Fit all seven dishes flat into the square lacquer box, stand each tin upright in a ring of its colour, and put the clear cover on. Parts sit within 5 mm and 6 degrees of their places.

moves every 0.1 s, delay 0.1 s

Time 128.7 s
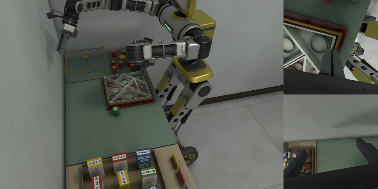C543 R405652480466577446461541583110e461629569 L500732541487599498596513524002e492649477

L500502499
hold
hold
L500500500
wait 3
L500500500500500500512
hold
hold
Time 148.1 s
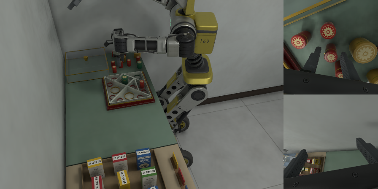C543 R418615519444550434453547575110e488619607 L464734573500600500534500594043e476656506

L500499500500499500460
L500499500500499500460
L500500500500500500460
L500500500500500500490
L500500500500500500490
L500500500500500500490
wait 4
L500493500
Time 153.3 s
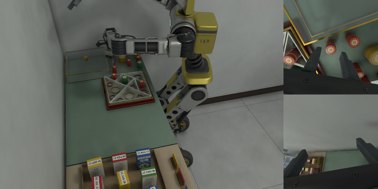C543 R418615518444550434453547575110e488619607 L455726560500600500534500594042e474651493

hold
L500507500
L500514500
L500516500
L500514500500499500500
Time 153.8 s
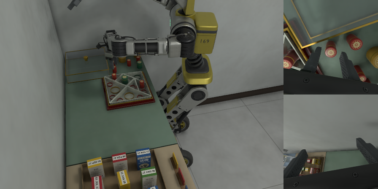C543 R418615519444550434453547575110e488619607 L454731560500600500534500594042e474654494

L500510500
L500505500
L500502500
hold
hold
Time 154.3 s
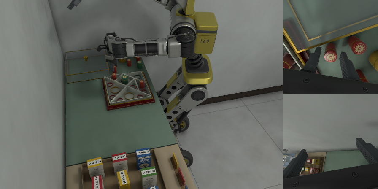C543 R418615519444550434453547575110e488619607 L455734560500600500533500594042e474656494

L500499500500500500460
L500499500500500500460
L500500500500500500469
hold
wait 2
L500493500e499493501
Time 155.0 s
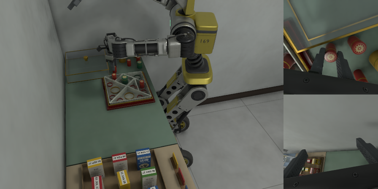C543 R418615519444550434453547575110e488619607 L455734560500600500533500594025e474656494

L500483499
L499470494
L498462487
L498463475
L497471464e503480465
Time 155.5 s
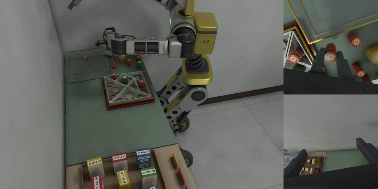C543 R418615519444550434453547575110e489619606 L454722557500600500533500594025e474648490

L495483455e506486459
L494495450e509494456
L495506451e511502458
L495514456e511505465
L497522468e508509477
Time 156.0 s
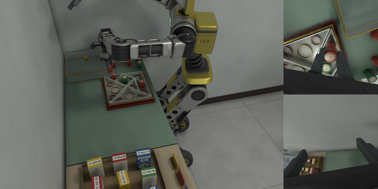C543 R418615518444550434453547575110e488619607 L451715533500600500533500594025e477643467

L499527482e504510489
L499523492e500510499
L499515498
L500507500
hold
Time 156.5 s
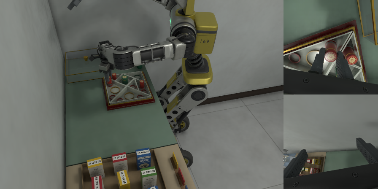C543 R418615519444550434453547575110e488619607 L450726523500600500533500594025e479648461

hold
L500503501
L501505501
L501507500
L500506500500500501500
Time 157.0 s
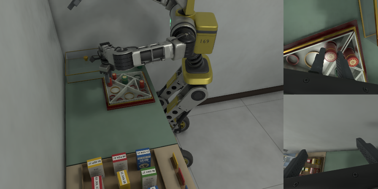C543 R418615519444550434453547575110e488619607 L451728523500600500534500594025e479649462

L500504500
L500502500500500500512
hold
hold
hold
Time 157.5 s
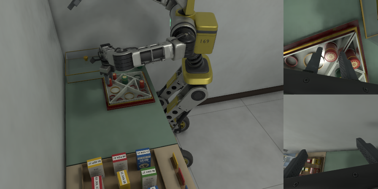C543 R418615519444550434453547575110e488619607 L451730523500600500534500594037e479650462

L500499501
L500493502
L500486504
L500479514
L500475527500500500506
L500480541
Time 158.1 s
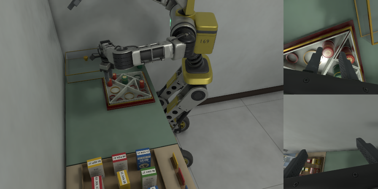C543 R418615518444550434453547575110e488619607 L451724526499600500533500594037e479647463

L500488549e489494542
R500500500 L501495552
L501499553
L501503553
L501505552
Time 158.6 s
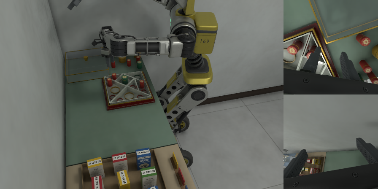C543 R419615518444550434453547575110e488619607 L451718552500600500533500594043e474646486

L501511544500501500500e504511546
L500516534e506512537
L500516519e505509520
L500513507
L499508502
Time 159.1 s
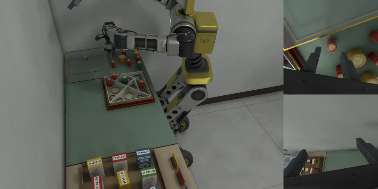C543 R419615519444550434453547575110e488619607 L452724573501600499534500594043e476652508

hold
hold
hold
L499507499
L499514498501499500500
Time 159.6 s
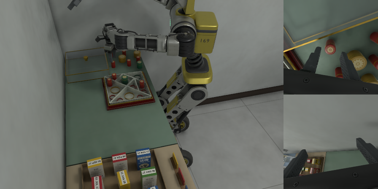C543 R419615518444550434453547575110e488619607 L452726574500600500534500594043e476653509

L500517499
L500514500
L500510500
L500505500
L500502500
